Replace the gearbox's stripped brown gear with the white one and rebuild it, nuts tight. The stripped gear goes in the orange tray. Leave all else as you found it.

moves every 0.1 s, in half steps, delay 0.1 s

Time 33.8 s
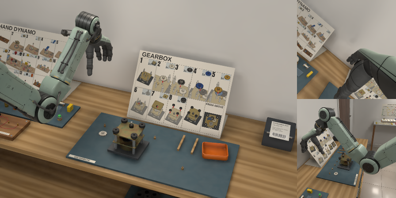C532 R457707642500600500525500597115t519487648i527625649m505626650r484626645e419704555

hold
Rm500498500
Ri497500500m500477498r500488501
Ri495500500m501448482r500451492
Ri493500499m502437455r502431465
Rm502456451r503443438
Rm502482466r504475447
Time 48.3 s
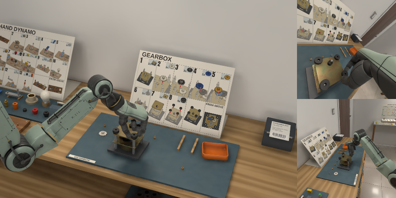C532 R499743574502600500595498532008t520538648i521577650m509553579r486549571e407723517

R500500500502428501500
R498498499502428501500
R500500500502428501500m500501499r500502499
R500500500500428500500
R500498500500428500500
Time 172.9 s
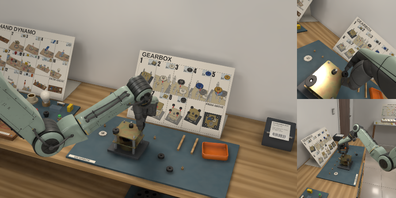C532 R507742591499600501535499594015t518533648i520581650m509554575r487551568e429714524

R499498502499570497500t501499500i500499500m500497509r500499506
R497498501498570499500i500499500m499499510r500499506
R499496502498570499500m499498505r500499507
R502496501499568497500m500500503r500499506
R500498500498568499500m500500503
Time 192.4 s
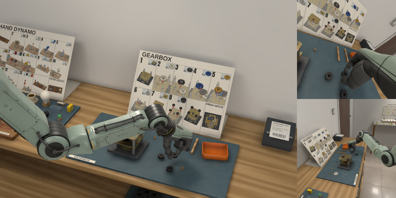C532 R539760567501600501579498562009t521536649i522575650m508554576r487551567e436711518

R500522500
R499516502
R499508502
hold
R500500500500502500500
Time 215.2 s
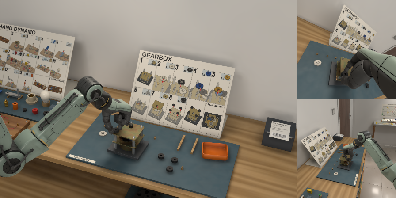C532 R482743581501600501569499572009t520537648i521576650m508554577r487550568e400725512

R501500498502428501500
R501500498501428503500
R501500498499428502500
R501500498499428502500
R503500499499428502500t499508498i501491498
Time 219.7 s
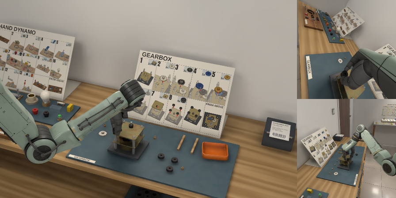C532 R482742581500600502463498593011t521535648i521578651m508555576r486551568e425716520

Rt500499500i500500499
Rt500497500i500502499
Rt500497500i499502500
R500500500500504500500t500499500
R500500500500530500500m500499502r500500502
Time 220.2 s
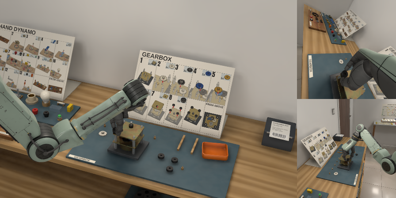C532 R482742581499600502461498592016t520533648i521581650m508555576r486551568e427715520

R498502499498558499500t500499501m500498507r501499506
R495500497499570497500m500498509r501497508
R497498498501572498500m500498506r500498508
R497500501501572498500m500499504r500499506
R499502502500572500500m500500503
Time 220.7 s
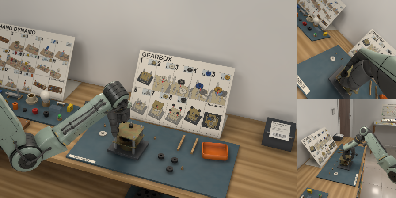C532 R482742581500600501517499599015t520531649i521581650m508551585r486548577e414721515

R499500502500572500500m500501504
R498500499499572497500
R498500499499572497500
R497498501501570498500
R499500502501568498500
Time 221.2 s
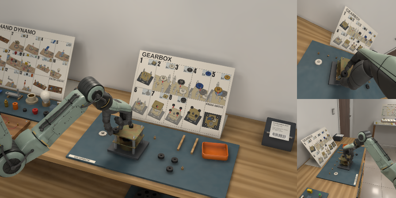C532 R482742581501600501576499565016t520531649i521581650m508552589r487548579e400725512

R499502502498568499500
R499500502498570499500t499500500
R499500502498572499500t500503500i500497500
R499500502498572499500t499506500i500494500
R499500502499572502500t500506499i500494499
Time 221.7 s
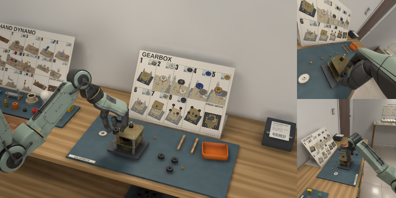C532 R482742581502600500600498503013t520533649i521579651m508552589r487548579e399725517

R501500503499572502500t500511497i501490497m500500497r500500497
R501500503497568501500t502515496i502486496m500500496r500500496
R499500502497522501500t503515496i502486496m500500496
R499500502499464502500t504515496m500500496r500500497
R498498499499432502500t504515496m500500496r500500497
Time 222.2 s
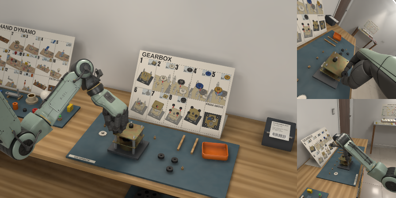C532 R482743581502600499592498461008t518537649i521576650m508552585r487548575e404721528

R501498498500426500500i502486496m500500496r500500497
R500500500500428500500m500500496r500501497
R499500502502428501500
R500500500502428501500t500513496i502487496m500500497r500501497
R500500500502430501500t501512497i502488497m500501497r500501497
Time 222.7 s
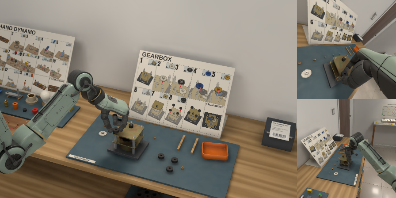C532 R482742581501600500596499529008t520537649i521576650m509553579r487549571e399725516

R500500500502430501500
R500500500500432500500r500502498
R500500500500432500500t501511497m500501499
R500500500502428501500t501510497i502489497
R498500499502428501500t501509498i501490497
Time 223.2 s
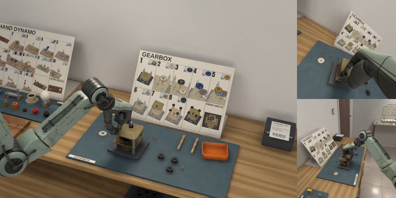C532 R482742581501600501556499583009t520537649i521576650m509554576r487552567e402725513

R500500500500428500500t501508498i501491497
R500500500499428502500i502490497
R500500500499428502500t501511497i502488497
R500500500499428502500t501505499i501494499
R498500499499428502500t500499500i499500500
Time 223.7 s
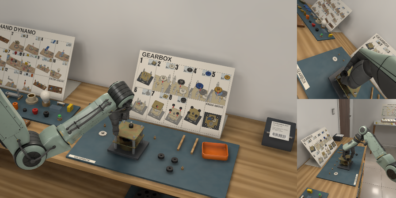C532 R483742581501600502490499599009t520537648i521577650m509554575r487552567e417720516

R498500499499468502500
R498500499500528500500t500499500i500500499
R498498499500562500500t500499500i500501500
R497498498500572500500t500498500
R498500499501574498500t500497500i500503500
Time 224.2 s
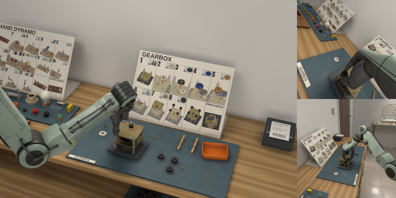C532 R482742581499600501497499600012t520535649i520580650m509554575r487552567e419719517

R500500500501574498500t500497500
R500500500501572498500m500500501r500500501
R500500500499572497500i500499500m500499506r500498506
R499498502499572497500t500499500i500499500m500499507
R499498502501570498500m499500507r500499506
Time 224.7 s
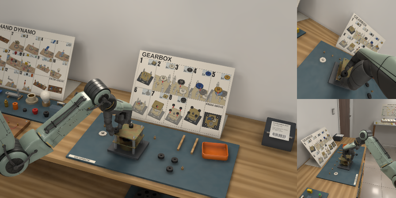C532 R482742581501600501562499578016t520532649i520581650m509553579r487550571e403724513

R500500500500570500500m499500503r500499506
R500500500498570499500m500500503r500499506
R499500502499570497500m500500503r500499504
R499500502498570499500
R499500502498570499500t500503500i500497500m500499504
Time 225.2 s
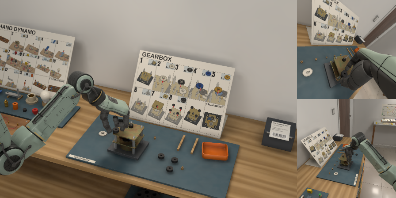C532 R482742581502600501598498522016t519532649i520581650m508553586r487549579e398725514

R501498503498572499500t500505500i500495500
R501500503498572499500i500495500
R499500502499572502500t500501500i500498500
R499500502499544502500t501506498i501495498m500500499r500500499
R501500503497486501500t502511497i502489497m500500496r500500496
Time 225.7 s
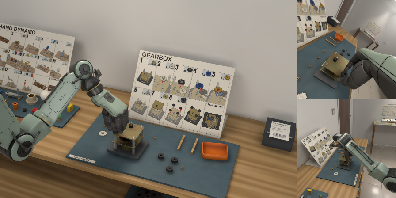C532 R482742581502600500590498457011t519535649i520577650m508552589r487549579e403722527

R500500500497442501500t502512497i502488497
R499498497500428500500t501509498i501490498m500500496r500500496
R499498497502428501500t501511497i501489497m500500496r500500497
R501500498500428500500t501512497i502488496m500500496r500500497
R501500498500428500500t500513496i502487495m500500496r500501497
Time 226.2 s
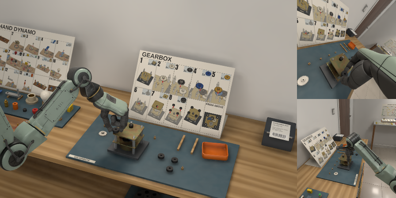C532 R482742581501600499599499510009t520536648i521576650m508552583r487549574e400724519

R499500497502428501500i502487496m500500496r500501497
R499500497502430501500m500500496r500501497
R501498498502430501500
R501498498502430501500m500501498r500501498
R501500498502430501500
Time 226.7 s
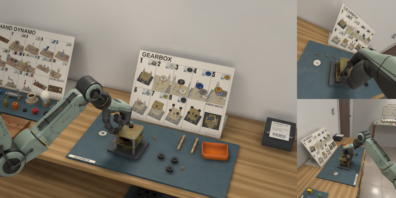C532 R482742581501600500571499570008t520537648i521577650m508552577r487550569e400725512

R501500498500428500500
R501500498500426500500m500501499r500501499
R501500498501426503500
R501498498501426503500
R503498499499426502500t500507498i502490497
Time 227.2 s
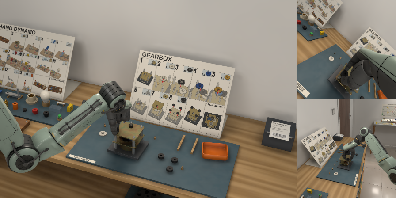C532 R482742581501600502510498600009t520537648i521577650m508554575r487551567e412722515

R503500499499428502500t500502500i500498500
R501498498499436502500t500499500i500501500
R501498498499464502500
Rt500499500
Rt500499500i500500499
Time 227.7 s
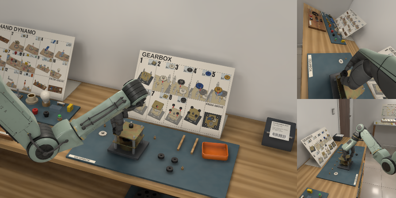C532 R483742581500600502460498592011t520536648i520579650m508554575r487552567e426716520

Rt500498500i500501500
hold
hold
R500500500500522500500
R497500501500552500500
R496500500500568500500t500499500m500499504r500499503
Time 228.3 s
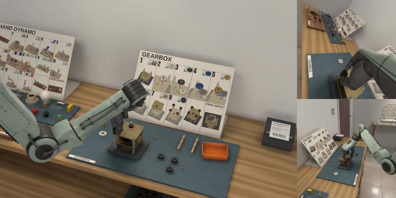C532 R483742581500600501467499594014t520534648i520581650m508554575r487552567e425716520

R497500498500572500500t500498501m500498508r500497507
R498500499500572500500m500498509r500497508
R499500502501572498500m500500507r500499507
R499500502501572498500r500500504
R498500499499572497500t500499500m499500503r500500503
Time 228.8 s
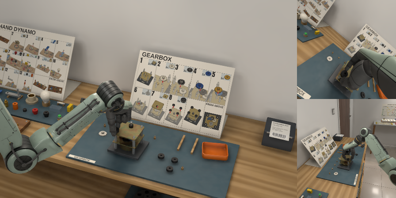C532 R482742581500600501533499594015t520532649i520581650m509552585r487548576e409723514

R498500499498570499500m499500503
R499500502500570500500
R499500502499570497500r500500501
R499500502499568497500m500500501
R499500502498568499500
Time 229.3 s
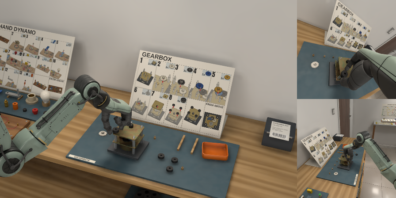C532 R482742581501600501586499552016t520531649i521581650m508552589r487548579e399725513

R499500502497570501500
R499500502500572500500t500504500i500496500
R501500503500572500500t500506500i500495500
R499500502497572501500t500501500i500499500
R499500502497572501500t500505499i500495499m500500499r500500499
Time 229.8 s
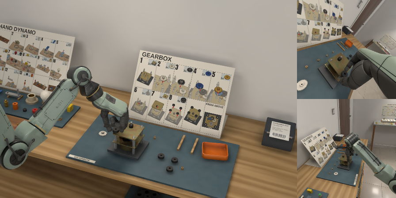C532 R482742581502600501599498486011t520534649i521578650m508552589r487548580e401724521

Rt501511497i501490497m500500497r500500497
R499500502497480501500t501517495i502484495m500500496r500500496
R500500500499438502500t502516496m500500496r500500496
R499500497500428500500i502486496m500500496r500500497
R499500497500428500500m500500496r500500497
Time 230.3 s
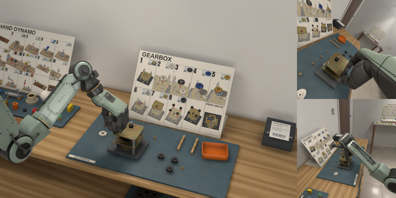C532 R482742581502600499597498477008t519536648i521576650m508552585r487548576e402723524

R500500500500426500500m500500496r500500497
R500500500502428501500t500514496m500500496r500501497
R501500498502430501500m500500496r500501497
R501500498502430501500
R501500498502432501500m500501497r500501497
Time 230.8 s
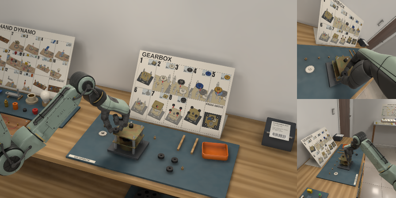C532 R482742581502600500590499545008t520537649i521576650m508552579r487549571e398725514

R501500498500432500500
R501500498500428500500
R501500498501428503500m500501499r500502499
R501500498501428503500
R501500498499428502500
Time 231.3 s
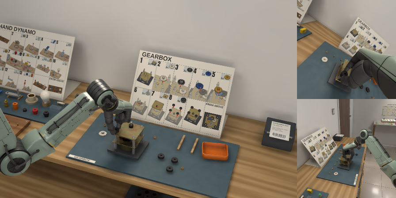C532 R482742581501600501542498591009t520537648i521576650m508554576r487551568e406724513

R501500498499428502500
R501500498499428502500t500508498i502491498
R501500498499428502500t500501500i500498500
R501500498498450503500t500499500i500501500
R501500498498506503500
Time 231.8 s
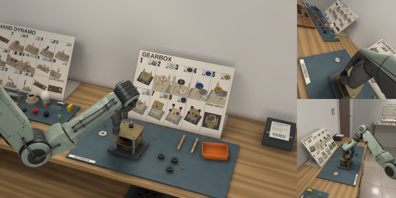C532 R482742581501600502474498597010t520537649i521577650m508554575r487552567e423718519

R498502499499554502500t500499500
R497500498500570500500t500499500i500500499
R497498498500572500500t500497500i500502500
R498500499500574500500t500497500i499502500
R500502500500574500500i499502500
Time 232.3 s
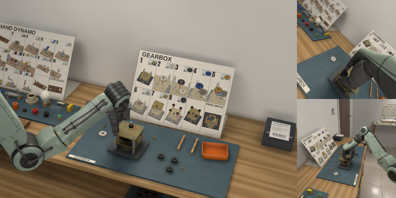C532 R482742581500600501514499599013t520535649i520580650m508554575r487552567e413722515

R499500502499572497500t500498500i500501500m500499502r500499502
R497500501499572497500i500499500m500499507r500498506
R497500501500570500500i500499500r500499506
R497500501500570500500t499499500m500500505r500499507
R499500502498568499500r500499506
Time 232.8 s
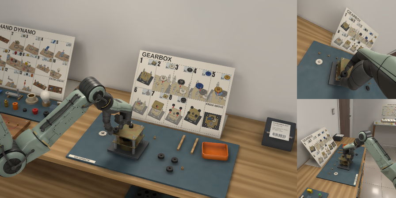C532 R482742581500600501574499567016t520532649i520581650m508553581r487550572e400725512

R499502502498568499500m500500503r500498505
R499500502498570499500
R499500502498572499500t500502500i500497500m500500506r500499502
R501500503498572499500t500505500i501495500r500500501
R501502503497572501500i501494500
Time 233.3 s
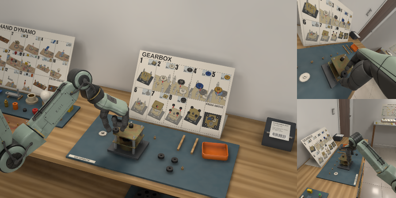C532 R482742581502600501600498506016t519532649i520580650m508553586r487548579e399724518

R499500502497572501500t500504500
R499500502497558501500t501503499i500496499r500500499
R499500502499504502500t502509497i501491497m500500497r500500497
R500500500499452502500t503514496i502486495m500500496r500500496
R499498497500432500500t502511497i502489496r500500496
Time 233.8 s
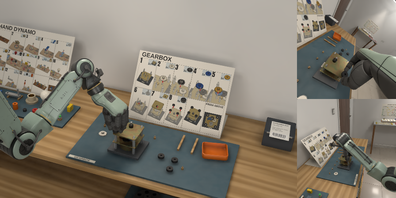C532 R482742581502600499592498460010t519535648i521576650m508553589r487548578e404721527

R498498499500428500500t501513497i502488497m500500496r500500497
R498500499500426500500i502488496m500500496r500500497
R500500500500426500500t499514496i502486496m500500496r500500497
R501498498502430501500m500500496r500501497
R499498497502430501500m500500496r500501497
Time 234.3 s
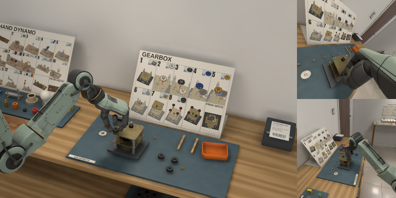C532 R482742581502600499596499527009t520536648i521575650m508553582r487548573e399725515

R501500498502430501500
R501500498502430501500t500513497m500500497r500501497
R501500498500430500500
R501500498500428500500
R501500498501426503500m500501499r500502499
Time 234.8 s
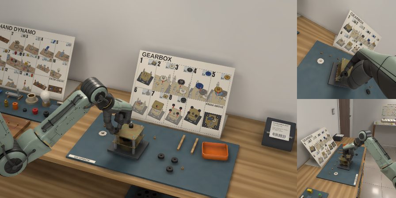C532 R482742581501600501559499581009t520537648i521576650m508553577r487550568e403725513

R501500498501426503500
R501500498501428503500
R502500497499428502500t500510497i502488496
R504500498499426502500t500504499i501495499
R503500499499430502500t500499500i500499500
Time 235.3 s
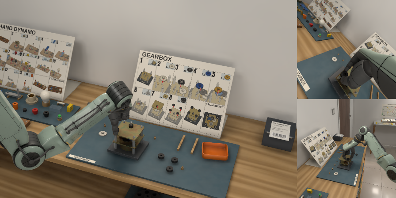C532 R482742581500600502493499600009t520537648i521576650m508554576r487552567e418720517

R501498498501454503500i499500500
Rt499499500i500500499
Rt499499500
Rt500497500i500501500
R500500500498502499500t500497500i500501500
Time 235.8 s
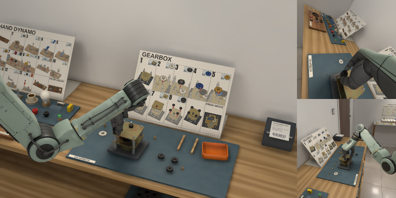C532 R483742581499600502460498592012t520536648i520579650m508554576r487552567e427715520

R500500500498528499500i500501500
R498500499500556500500
R497500498500570500500t500499500m500499504r500498503
R496500500501572498500m500499507r500497507
R497500501501572498500r500498506
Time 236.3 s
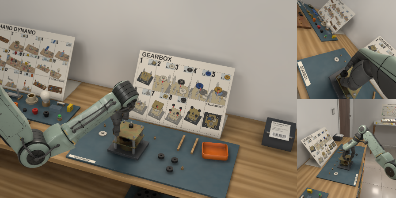C532 R483742581499600501495499600015t520533648i520581650m508554577r487551568e418720517

R499500502501572498500r500499505
R499500502499572497500m500500503r500499504
R498500499498572499500t500499500r500499504
R498500499500570500500m499500503r500500503
R499500502501570498500m499500503r500500502
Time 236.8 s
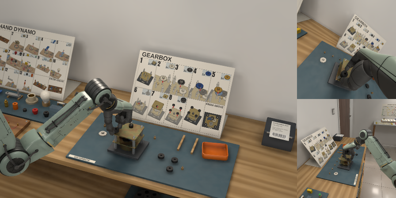C532 R482742581500600501560499580016t520532648i520581650m508553584r487548577e403725513

R499500502499568497500
R499500502498568499500m500500503r500500501
R499500502498570499500
R499500502498570499500m500500502
R499500502498572499500t500503500i500496500
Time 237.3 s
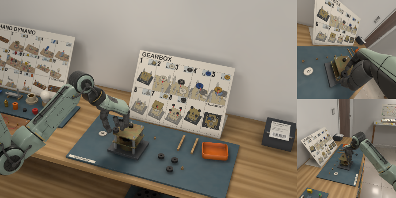C532 R482742581502600501597498525016t519531648i520581650m508553588r487548579e398725515

R499500502500572500500t500504500m500500501
R500500504499572502500i500496500
R501502503497570501500t500503500i500497500
R499500502497528501500i500497499
R500500500499468502500t501508498i501492498m500500497r500500498
